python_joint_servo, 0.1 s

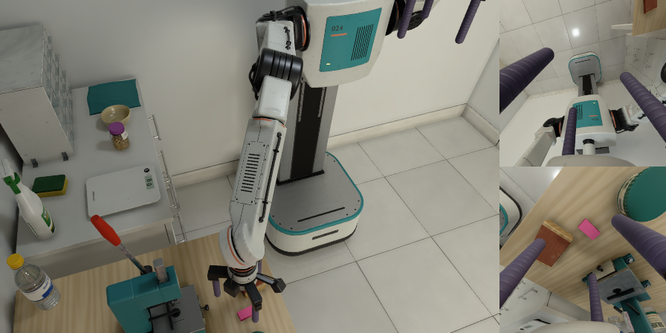R joints 110 19 -21 53 35 -67 -112, 702 -557 74, -1 0 -100, 99 12 -1, 116. L joints 152 -1 59 59 24 -131 98, 510 -73 614, 0 0 -100, 0 -100 0, 116. Torso joints 718. Camera 1121 -680 1011, -65 22 -73, 32 95 0
right.servo_j([1.922, 0.326, -0.374, 0.931, 0.609, -1.175, -1.958])
right.gripper.move(0.116)
left.servo_j([2.661, -0.017, 1.037, 1.028, 0.416, -2.289, 1.711])
left.gripper.move(0.116)
torso.move(0.718)

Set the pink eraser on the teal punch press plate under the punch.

right.servo_j([1.907, 0.330, -0.365, 0.918, 0.606, -1.169, -1.970])
left.servo_j([2.662, -0.016, 1.037, 1.029, 0.417, -2.290, 1.711])
